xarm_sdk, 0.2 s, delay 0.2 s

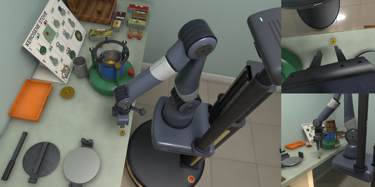R 325 109 95, 1 -1 -100, -19 98 -1, 44. Base. Camera 266 554 1035, 0 -54 -84, -99 -13 9
arm.set_servo_cartesian([325.3, 109.5, 94.5, -179.5, 0.2, -169.1])
arm.set_gripper_position(338)
base.move(0.0, 0.0, 0.0)

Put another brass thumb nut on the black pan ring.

arm.set_servo_cartesian([318.0, 133.6, 42.4, -179.6, 0.0, -150.2])
